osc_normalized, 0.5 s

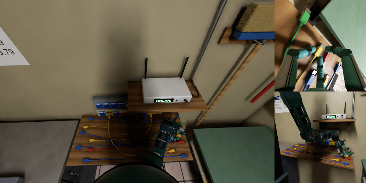R 448 -307 915, -15 -61 -78, -93 -18 32, 31, tips 0 -24 152, 21 12 152, -21 12 152. Base. Camera 110 -3 1733, 68 -2 -73, -3 -100 0

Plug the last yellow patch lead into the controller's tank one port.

[-0.002, -0.001, -0.031, 0.000, 0.000, 0.000, 0.73, 0.000, 0.043, -0.001, -0.034, -0.019, 0.001, 0.034, -0.019, 0.001, 0.000, 0.000, 0.000]
